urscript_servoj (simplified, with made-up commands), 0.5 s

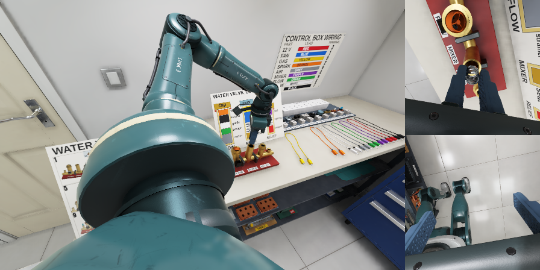R joints -6 124 35 121 -47 92 -135, 308 -280 368, 0 0 -100, 0 -100 0, 110. L joints -28 121 4 102 -65 61 -18, 403 447 151, 0 -1 -100, 52 85 -1, 18. Torso joints 413. Base. Head 71 38. Camera 57 81 533, 26 74 -62, 95 -33 0
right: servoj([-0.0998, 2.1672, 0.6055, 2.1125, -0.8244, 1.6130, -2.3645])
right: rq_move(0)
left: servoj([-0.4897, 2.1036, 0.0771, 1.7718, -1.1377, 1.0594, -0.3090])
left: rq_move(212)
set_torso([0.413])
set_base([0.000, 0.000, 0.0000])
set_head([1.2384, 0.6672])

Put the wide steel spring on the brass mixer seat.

left: servoj([-0.5507, 2.1041, 0.0904, 1.7658, -1.1520, 1.0148, -0.3017])
left: rq_move(231)
set_base([0.000, 0.000, 0.0001])
